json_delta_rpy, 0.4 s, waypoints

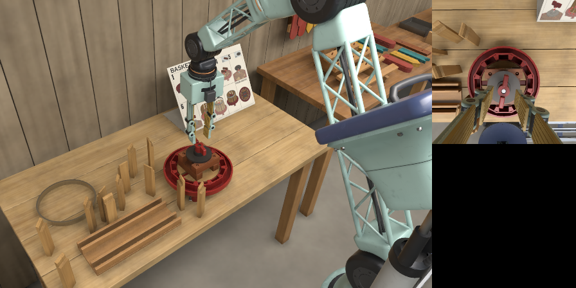R 751 -19 230, 0 0 -100, -15 -99 0, 48. Base. Camera -66 687 1096, 55 -53 -64, -66 -75 6

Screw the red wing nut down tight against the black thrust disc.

{"arm": {"position": {"x": -0.8, "y": 0.8, "z": -45.4}, "rotation": {"roll": 0.0, "pitch": 0.2, "yaw": -2.0}}}
